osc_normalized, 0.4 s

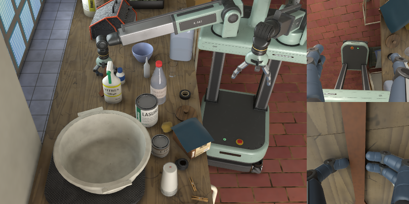R 292 -796 -1, 0 0 -100, -17 98 0, 29, tips 0 -25 129, 12 22 130, -12 22 130. L 547 -30 371, 0 0 -100, 0 -100 0, 126, tips 0 75 145, 12 -74 147, -12 -74 147. Camera 1766 -192 1449, -67 -15 -73, -22 98 0

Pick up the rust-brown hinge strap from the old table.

[-0.001, -0.005, 0.092, 0.000, 0.000, 0.000, 0.78, 0.000, 0.007, -0.003, 0.000, 0.000, 0.000, 0.000, 0.000, 0.000, 0.000, -0.002, 0.000, 0.000, 0.000, 0.000, -1.00, 0.000, 0.000, 0.000, 0.000, 0.000, 0.000, 0.000, 0.000, 0.000]
